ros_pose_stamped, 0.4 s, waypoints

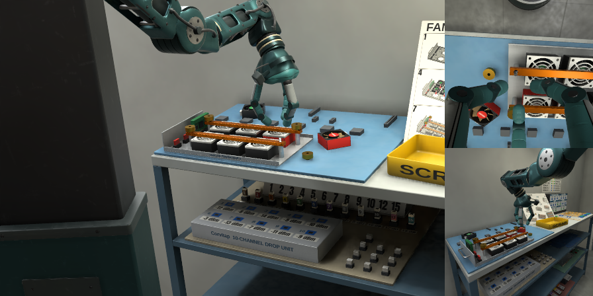R 465 -307 983, 0 1 -100, 80 60 1, 36, tips 0 -26 152, 23 13 153, -23 13 152. Base. Camera -938 -363 1444, 93 13 -35, 10 -99 -11
pose: {position: {x: 0.4646, y: -0.3073, z: 0.9831}, orientation: {x: 0.449, y: 0.893, z: 0.003, w: 0.000}}
gripper: {position: 0.0361}
thumb: {thumb_x: 0.0000, thumb_y: -0.0260, thumb_z: 0.1522}
index: {index_x: 0.0230, index_y: 0.0133, index_z: 0.1528}
middle: {middle_x: -0.0230, middle_y: 0.0133, middle_z: 0.1525}
base: {forward: 0.0000, left: 0.0000, turn_left: 0.000}

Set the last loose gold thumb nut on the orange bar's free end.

pose: {position: {x: 0.4458, y: -0.3437, z: 0.9804}, orientation: {x: 0.166, y: 0.986, z: 0.005, w: -0.003}}
gripper: {position: 0.0363}
index: {index_x: 0.0229, index_y: 0.0132, index_z: 0.1529}
middle: {middle_x: -0.0230, middle_y: 0.0130, middle_z: 0.1525}
